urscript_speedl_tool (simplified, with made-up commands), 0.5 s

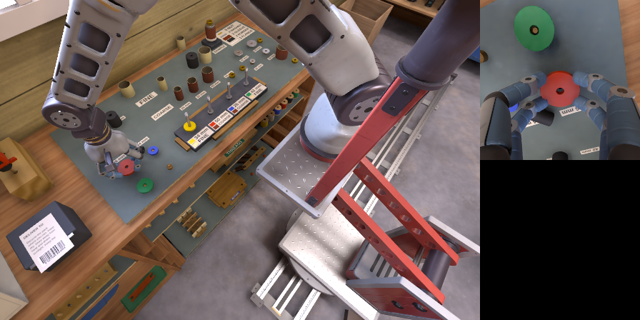R -328 579 307, -1 100 -1, -88 -1 -47, 31, tips 19 -23 146, 18 24 146, -18 25 146, -18 -24 146. Base. Camera 1444, 1 87 49, 100 -1 0

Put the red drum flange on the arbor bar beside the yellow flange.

speedl(in_tool([-0.029, -0.106, -0.093, 0.02, 0.01, -0.11]), a=5)
rq_move(222)
set_thumb([0.000, 0.000, 0.000])
set_index([0.000, 0.000, 0.000])
set_middle([0.000, 0.000, 0.000])
set_ring([0.000, 0.000, 0.000])
set_base([0.000, 0.000, 0.000])
